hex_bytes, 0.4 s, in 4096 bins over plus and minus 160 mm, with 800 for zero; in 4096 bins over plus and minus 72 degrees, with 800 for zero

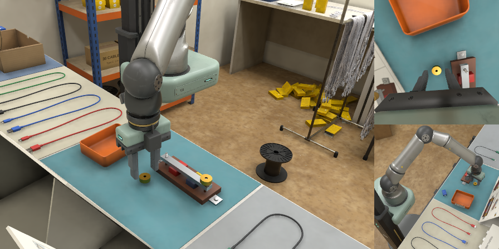R -71 498 613, 1 100 -1, 78 0 62, 43. Base. Camera 1337, 3 52 85, 100 -5 0

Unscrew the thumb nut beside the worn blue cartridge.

6D58E2607807802CC29C3800800800
